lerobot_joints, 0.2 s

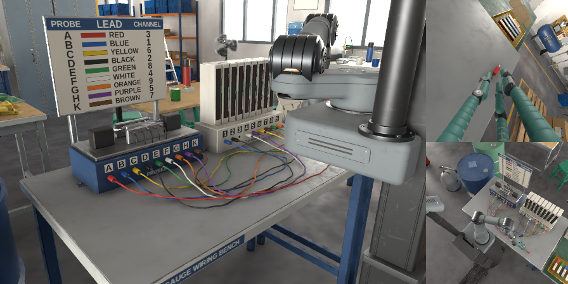R joints -49 118 71 118 39 -74 114, 270 -383 56, 2 -81 -59, 1 -59 81, 27. Torso joints 879. Base. Camera -257 768 480, 69 -65 -33, -69 -73 0
{"j1.pos": -48.7, "j2.pos": 117.5, "j3.pos": 71.4, "j4.pos": 118.1, "j5.pos": 38.8, "j6.pos": -74.2, "j7.pos": 114.4, "grip.pos": 21, "t1.pos": 879.0, "forward.pos": 0.0, "left.pos": 0.0, "turn_left.pos": 0.0}

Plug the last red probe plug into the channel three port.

{"j1.pos": -47.6, "j2.pos": 117.4, "j3.pos": 72.7, "j4.pos": 116.5, "j5.pos": 37.8, "j6.pos": -73.9, "j7.pos": 114.0, "grip.pos": 21, "t1.pos": 879.0, "forward.pos": 0.0, "left.pos": 0.0, "turn_left.pos": 0.0}
